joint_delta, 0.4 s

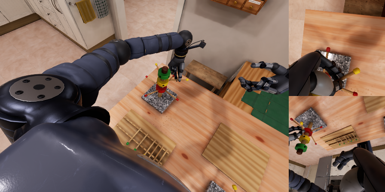R joints 77 30 -72 60 134 -99 112, 549 -65 435, -38 92 7, -32 -6 -94, 42, tips 15 18 125, 24 76 126, 7 75 125, -9 40 66, -21 39 59. L joints 64 26 -70 60 73 -88 75, 585 165 194, -51 -48 -71, -49 -51 70, 3, tips 15 -36 124, 24 -54 126, 6 -55 125, -10 -43 56, -22 -42 50. Torso joints 806. Base. Head 38 59. Camera 104 42 762, 41 32 -86, 61 -79 0

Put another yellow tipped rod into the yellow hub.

Rt500499499i500501500r500500500l500500500 L497508502509501499505497t502488496i498508497m499505498r500501500l500500500 B500500500
